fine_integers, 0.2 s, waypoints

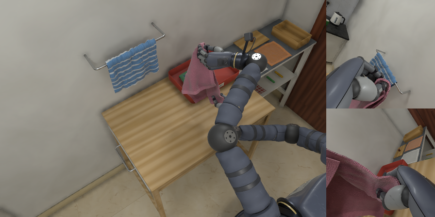R 658 10 1054, 95 25 -17, 25 -97 0, 0, tips 18 53 118, 25 62 126, 3 57 123, -13 55 122, -28 57 110. L 701 51 1368, 97 -9 -23, -10 -100 0, 0, tips 19 -48 121, 21 -59 126, 4 -52 123, -13 -50 122, -27 -52 109. Base. Camera 50 549 2099, 53 -24 -81, -50 -86 -8
65754,1032,105384,-22620,-2901,-19135,0,1837,5268,11824,2484,6248,12613,321,5653,12303,-1279,5460,12199,-2762,5656,10957,70085,5092,136797,24131,-1214,19176,0,1917,-4790,12131,2094,-5860,12609,438,-5152,12311,-1264,-5023,12176,-2732,-5241,10939,0,0,0

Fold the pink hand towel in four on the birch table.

66517,1012,104874,-22675,-2890,-19064,0,2031,7624,10300,1925,3533,11405,408,4966,12000,-1279,5527,12196,-2762,5650,10959,71075,5120,136239,24194,-1193,19107,36,2099,-7862,10086,1889,-3242,11369,492,-4368,11906,-1264,-5063,12177,-2724,-5237,10940,111,0,-12
